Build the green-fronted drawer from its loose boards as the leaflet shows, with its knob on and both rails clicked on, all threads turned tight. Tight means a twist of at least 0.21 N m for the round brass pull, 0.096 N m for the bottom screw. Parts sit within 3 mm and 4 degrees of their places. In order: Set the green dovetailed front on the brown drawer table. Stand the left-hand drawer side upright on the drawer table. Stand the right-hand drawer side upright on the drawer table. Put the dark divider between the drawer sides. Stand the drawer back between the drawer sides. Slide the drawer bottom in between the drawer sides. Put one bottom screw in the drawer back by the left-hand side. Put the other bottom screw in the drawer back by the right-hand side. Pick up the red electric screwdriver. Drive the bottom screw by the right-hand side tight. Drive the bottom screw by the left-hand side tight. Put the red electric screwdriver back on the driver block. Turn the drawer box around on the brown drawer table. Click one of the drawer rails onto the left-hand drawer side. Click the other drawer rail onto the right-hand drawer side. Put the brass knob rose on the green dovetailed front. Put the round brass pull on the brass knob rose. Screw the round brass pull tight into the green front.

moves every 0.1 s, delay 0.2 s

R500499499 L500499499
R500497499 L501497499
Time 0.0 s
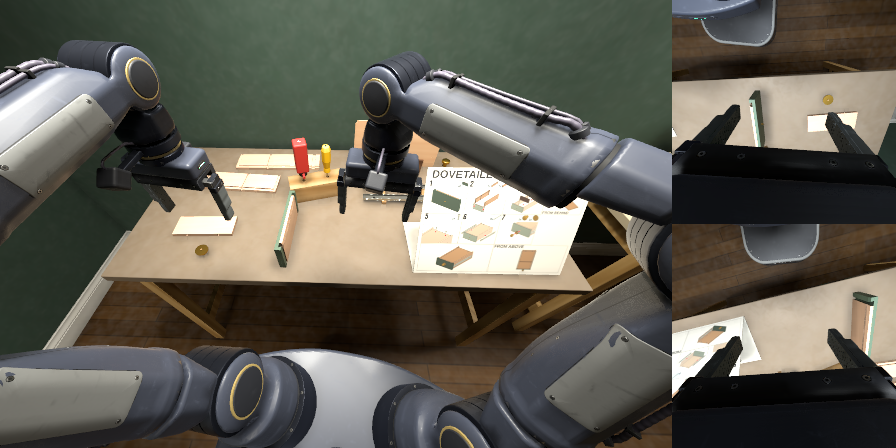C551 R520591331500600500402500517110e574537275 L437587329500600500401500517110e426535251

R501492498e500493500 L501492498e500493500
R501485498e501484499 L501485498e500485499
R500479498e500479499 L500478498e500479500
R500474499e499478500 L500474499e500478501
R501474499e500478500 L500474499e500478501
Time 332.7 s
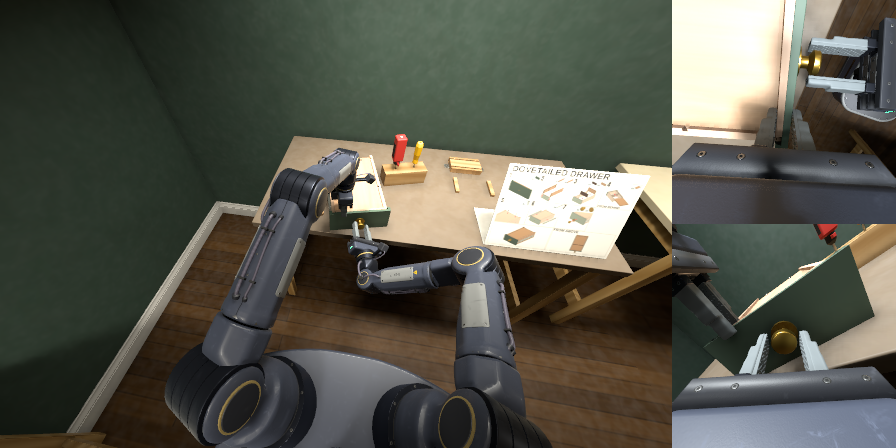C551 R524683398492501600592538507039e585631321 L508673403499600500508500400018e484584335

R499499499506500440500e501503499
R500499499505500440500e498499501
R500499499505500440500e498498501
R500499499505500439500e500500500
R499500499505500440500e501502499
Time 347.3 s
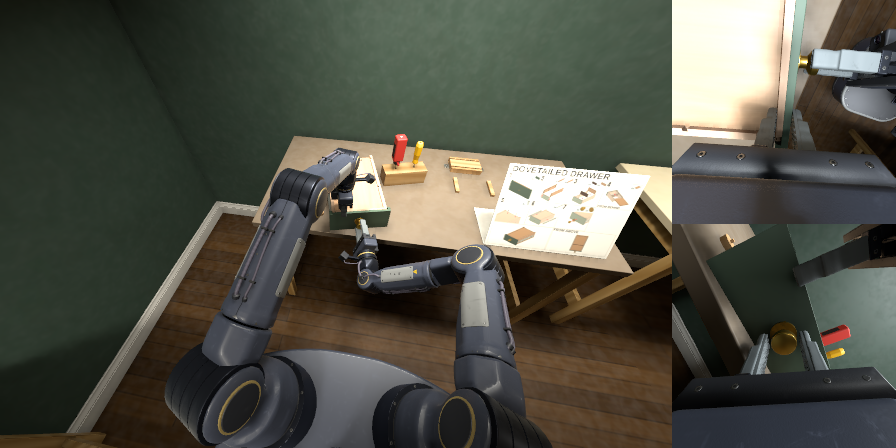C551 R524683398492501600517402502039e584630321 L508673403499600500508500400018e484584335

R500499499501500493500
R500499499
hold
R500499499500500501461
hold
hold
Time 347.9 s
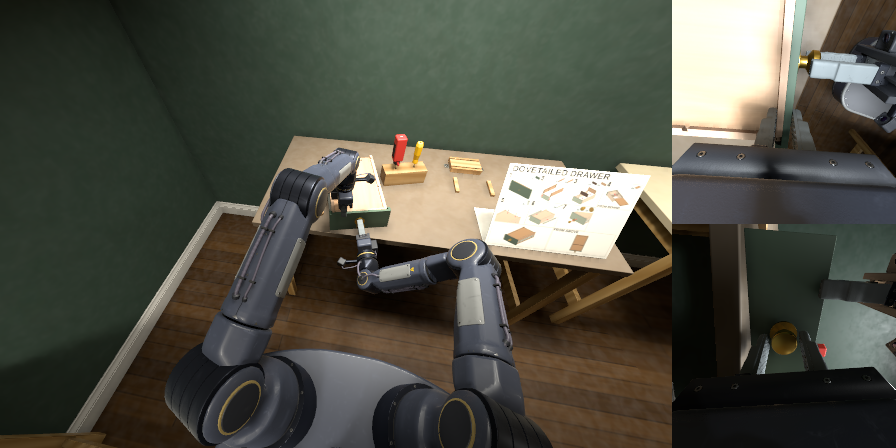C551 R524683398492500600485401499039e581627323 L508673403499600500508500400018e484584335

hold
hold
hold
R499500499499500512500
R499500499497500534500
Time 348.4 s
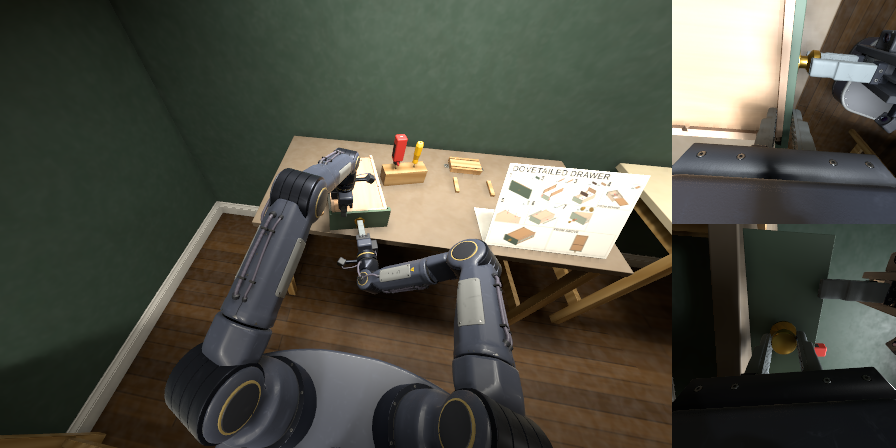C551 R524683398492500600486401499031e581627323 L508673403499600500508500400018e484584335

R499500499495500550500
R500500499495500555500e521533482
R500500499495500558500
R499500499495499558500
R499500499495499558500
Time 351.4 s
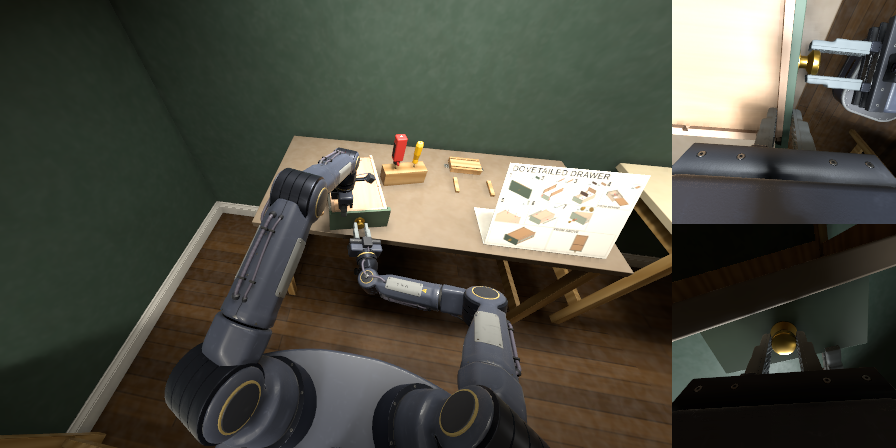C551 R524683398492500600402481492030e594654306 L508673403499600500508500400018e484584335

hold
L499500499500500499518
hold
hold
hold
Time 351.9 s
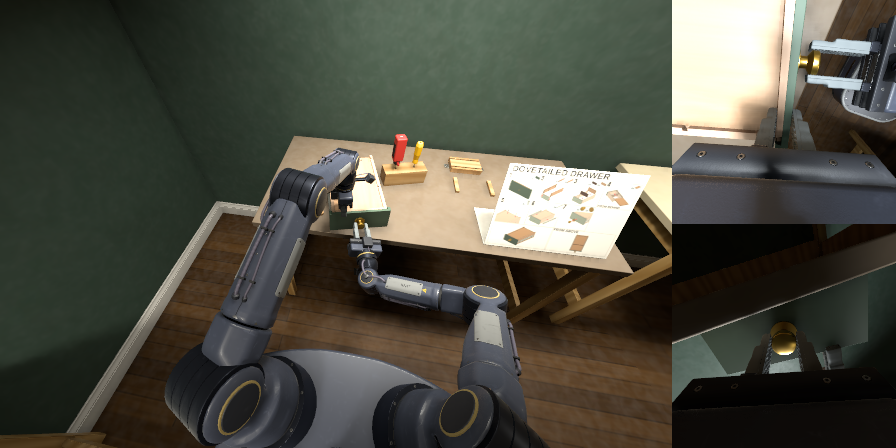C551 R524683398492500600402480492030e594654307 L508673403500600500508500400018e484584335

hold
hold
L500493499
L500483499
L500472499
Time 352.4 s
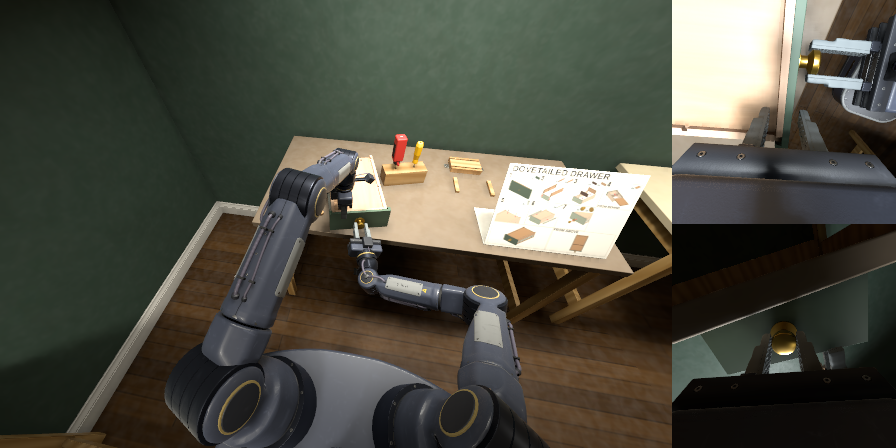C551 R524683398492500600403479492030e594654307 L508673403500600500508500400036e483584335

L500465498
L500464499
L499470499
L499480499
L500491498
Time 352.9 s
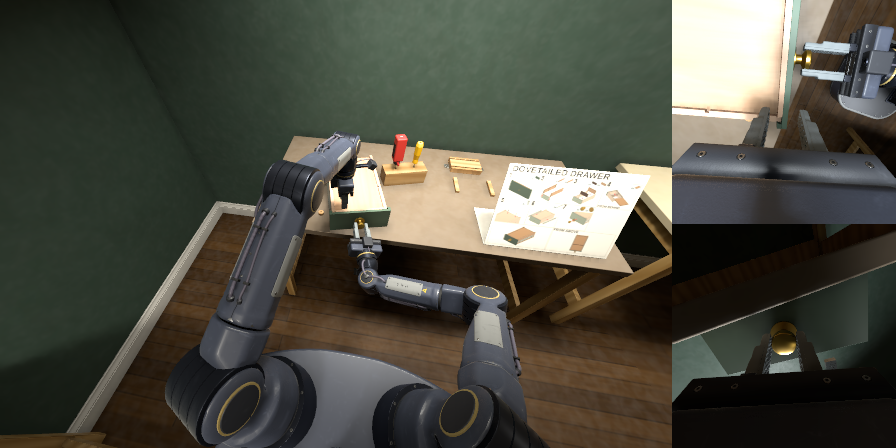C551 R524683398492500600403479492030e594654307 L508658403500600500508500400036e482577333

hold
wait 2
R499499500
R499499501
hold
R500499502500500501514
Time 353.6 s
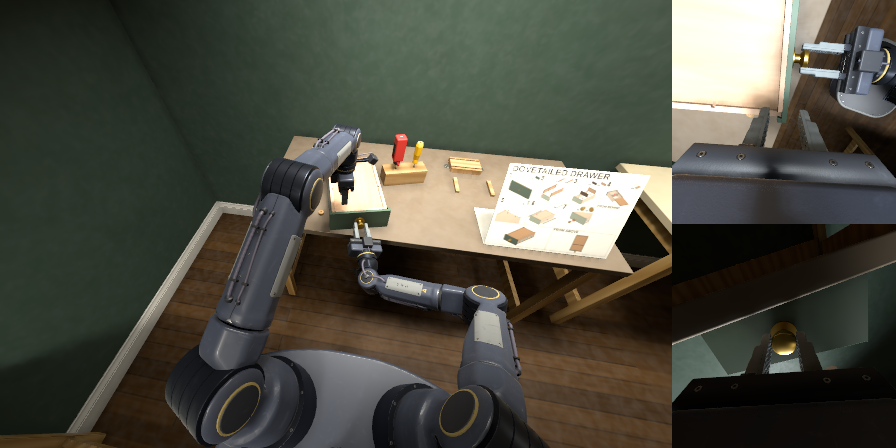C551 R524683398492500600403479492030e594654307 L508654403500600500508500400036e482575332

hold
hold
hold
hold
L499499499
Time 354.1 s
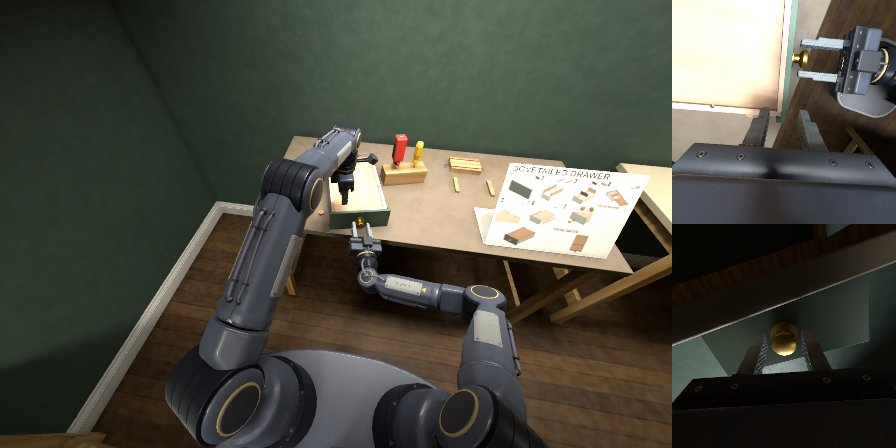C551 R524683399492500600403479492044e594654307 L508654403500600500508500400036e482575332

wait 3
R500499491
R501499482500500502500
R501499476499499509500e510504490
R502499474498500518500e510502492
R502499473498500527500e510508487
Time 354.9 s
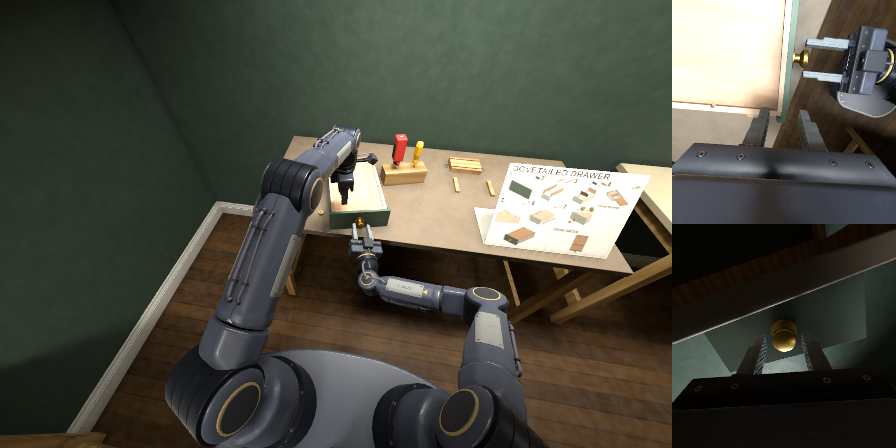C551 R525683395492500600403477492044e595655305 L508654403500600500508500400036e482575332

R502499474498500532500e509518479
R501499477498500529500
R500499483499500521500
R500499491499500511500
R500499497500500504500
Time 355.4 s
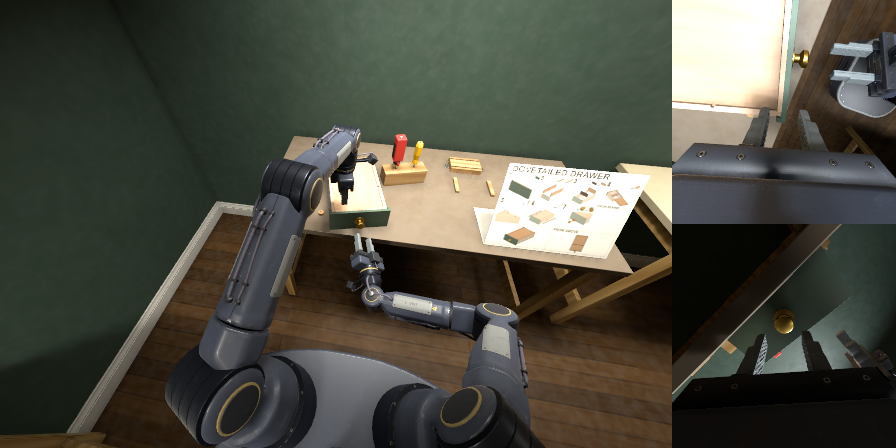C551 R526683381492500600426433494044e601662295 L508654403500600500508500400036e482575332

R500499499
hold
hold
hold
hold
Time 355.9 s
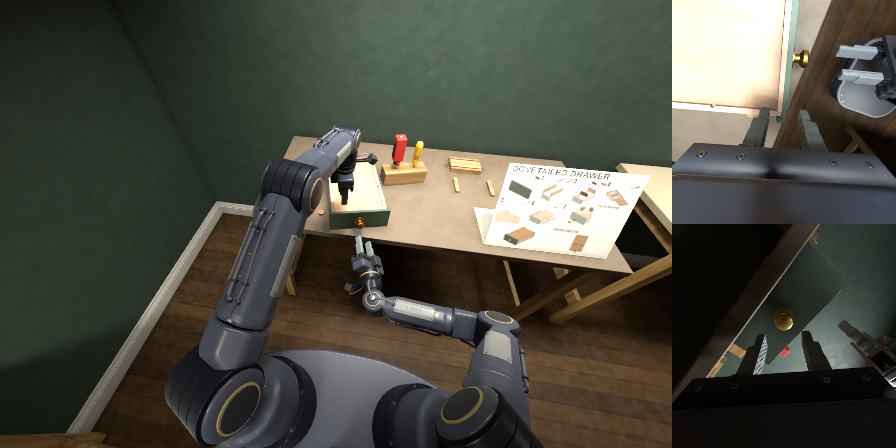C551 R526683380492500600430429494044e601663294 L508654403500600500508500400036e482576332

hold
hold
hold
hold
hold
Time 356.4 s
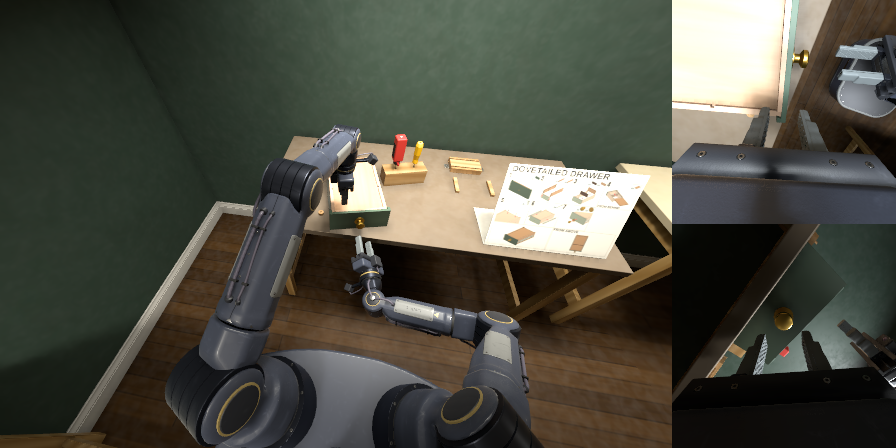C551 R526683380492500600430429494044e601663294 L508654403500600500508500400036e482575332

hold
hold
hold
hold
hold
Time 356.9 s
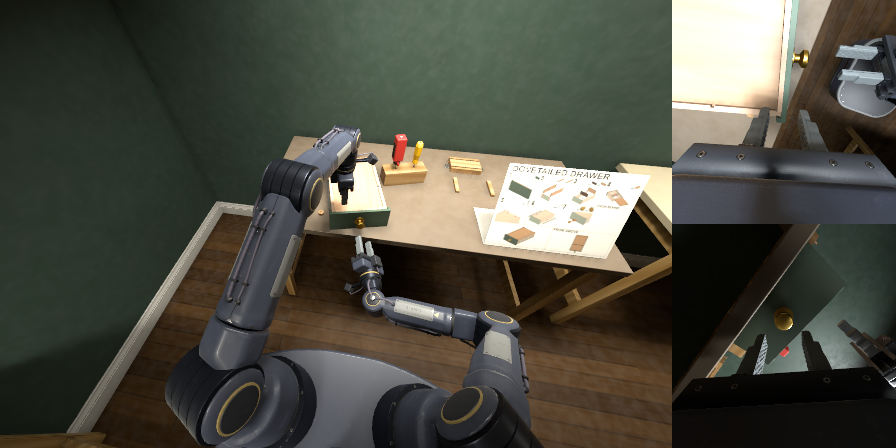C551 R526683380492500600430429494044e601663294 L508654403500600500508500400036e482575332

done
